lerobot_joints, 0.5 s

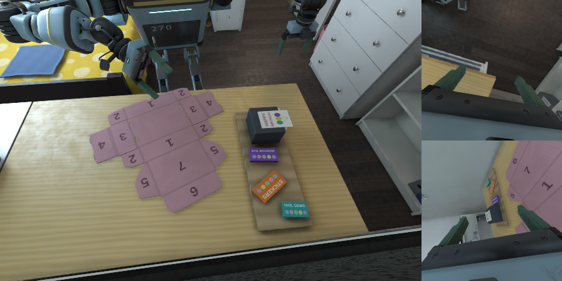R joints 136 49 -94 122 51 -38 -53, 577 -74 230, 67 61 -42, -9 -49 -87, 110. L joints 77 104 -38 118 102 -90 19, 357 507 125, 0 0 -100, 0 100 0, 110. Torso joints 290. Base. Camera 1057 -25 653, -50 12 -86, 21 98 2
{"right_j1.pos": 136.4, "right_j2.pos": 49.5, "right_j3.pos": -94.2, "right_j4.pos": 122.5, "right_j5.pos": 51.5, "right_j6.pos": -38.4, "right_j7.pos": -53.3, "right_grip.pos": 100, "left_j1.pos": 76.8, "left_j2.pos": 104.4, "left_j3.pos": -37.8, "left_j4.pos": 118.3, "left_j5.pos": 101.9, "left_j6.pos": -89.8, "left_j7.pos": 19.0, "left_grip.pos": 100, "t1.pos": 289.9, "forward.pos": 0.0, "left.pos": 0.0, "turn_left.pos": 0.0}

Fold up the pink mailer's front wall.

{"right_j1.pos": 135.1, "right_j2.pos": 52.0, "right_j3.pos": -95.0, "right_j4.pos": 126.3, "right_j5.pos": 73.6, "right_j6.pos": -62.7, "right_j7.pos": -42.1, "right_grip.pos": 100, "left_j1.pos": 76.8, "left_j2.pos": 104.3, "left_j3.pos": -38.0, "left_j4.pos": 118.4, "left_j5.pos": 101.7, "left_j6.pos": -89.7, "left_j7.pos": 19.0, "left_grip.pos": 100, "t1.pos": 291.4, "forward.pos": 0.0, "left.pos": 0.3, "turn_left.pos": 0.0}
